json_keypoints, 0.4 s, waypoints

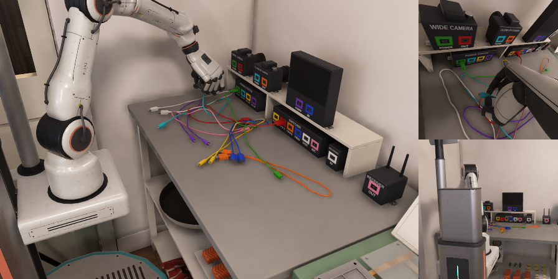R 613 290 928, -2 28 -96, 65 -73 -23, 0, tips 24 53 153, 26 81 157, 9 64 89, -14 61 79, -32 59 72. Base. Camera 55 -946 1504, 36 78 -51, 91 -42 -1
{"arm": {"points": [616.1, 256.1, 1043.3, 607.0, 297.5, 930.6, 620.0, 283.0, 926.0], "thumb": [23.5, 52.7, 153.4], "index": [25.9, 81.3, 156.6], "middle": [9.2, 64.0, 89.3], "ring": [-14.1, 61.1, 79.4], "little": [-31.5, 59.2, 72.3]}, "base": [0.0, 0.0, 0.000]}

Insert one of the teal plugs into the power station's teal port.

{"arm": {"points": [627.9, 261.8, 1027.8, 654.3, 295.1, 915.1, 661.0, 276.4, 913.0], "thumb": [29.6, 81.0, 137.3], "index": [31.8, 53.3, 136.7], "middle": [9.2, 64.0, 88.5], "ring": [-14.2, 61.4, 79.2], "little": [-31.0, 59.2, 72.2]}, "base": [0.1, 0.0, 0.000]}
